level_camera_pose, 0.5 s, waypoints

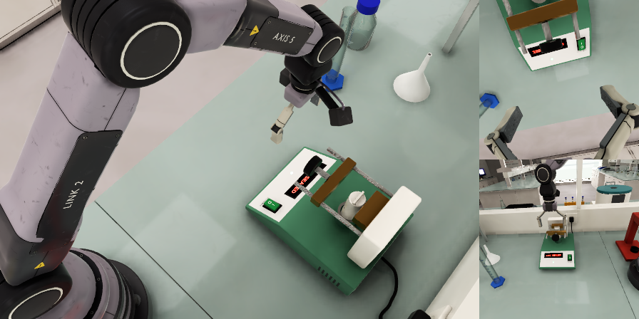R 92 627 409, 0 100 0, -68 -1 -74, 92. Camera 889, 0 88 47, 100 1 0
R523657352500600500432499426092

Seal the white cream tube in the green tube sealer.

done
